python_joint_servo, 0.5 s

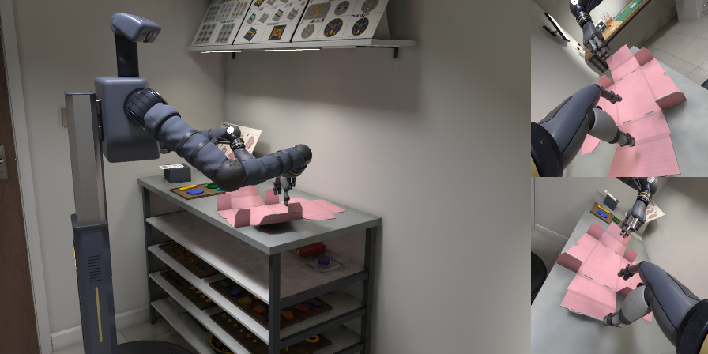R joints 42 43 -42 83 97 -74 -63, 535 -200 974, 0 15 -99, 12 98 15, 85, tips 15 -1 125, 24 98 126, 6 100 125, -10 40 66, -21 39 60. L joints 37 36 -38 91 83 -73 -53, 518 132 963, 1 -12 -99, -13 98 -12, 80, tips 15 -1 126, 23 -94 128, 6 -98 125, -10 -40 65, -21 -39 59. Torso joints 809. Base. Camera -213 -1735 1457, 40 89 -23, 91 -41 0
right.servo_j([0.735, 0.758, -0.734, 1.452, 1.686, -1.284, -1.106])
right.gripper.move(0.085)
right.move_thumb(0.015, -0.001, 0.125)
right.move_index(0.024, 0.098, 0.126)
right.move_middle(0.006, 0.100, 0.125)
right.move_ring(-0.010, 0.040, 0.066)
right.move_little(-0.021, 0.039, 0.060)
left.servo_j([0.640, 0.623, -0.665, 1.590, 1.448, -1.280, -0.923])
left.gripper.move(0.080)
left.move_thumb(0.015, -0.001, 0.126)
left.move_index(0.023, -0.094, 0.128)
left.move_middle(0.006, -0.098, 0.125)
left.move_ring(-0.010, -0.040, 0.065)
left.move_little(-0.021, -0.039, 0.059)
torso.move(0.809)
base.move(0.000, 0.000, 0.000)

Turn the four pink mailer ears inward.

right.servo_j([0.821, 0.652, -0.778, 1.317, 1.652, -1.338, -1.133])
right.gripper.move(0.072)
right.move_thumb(0.015, 0.004, 0.124)
right.move_index(0.023, 0.090, 0.126)
right.move_middle(0.006, 0.090, 0.125)
left.servo_j([0.666, 0.509, -0.768, 1.625, 1.256, -1.241, -0.718])
left.gripper.move(0.076)
left.move_thumb(0.015, -0.002, 0.125)
left.move_index(0.024, -0.094, 0.126)
left.move_middle(0.006, -0.091, 0.125)
left.move_ring(-0.010, -0.040, 0.066)
left.move_little(-0.021, -0.039, 0.060)
